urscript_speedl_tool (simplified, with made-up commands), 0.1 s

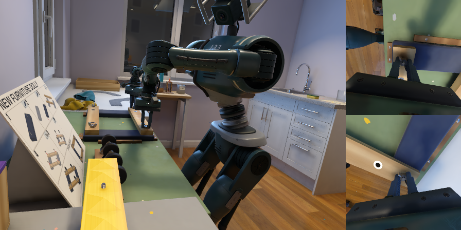R -207 307 1402, 0 100 0, -85 0 53, 17. L -90 308 1032, 0 100 0, -98 0 -18, 18. Base. Camera 370, 3 23 97, 99 -11 0

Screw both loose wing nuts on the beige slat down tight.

right: speedl(in_tool([0.000, 0.000, 0.000, 0.00, 0.00, 0.70]), a=5)
right: rq_move(221)
left: speedl(in_tool([0.000, 0.000, 0.000, 0.00, 0.00, 0.00]), a=5)
left: rq_move(221)
set_base([0.000, 0.000, 0.00])
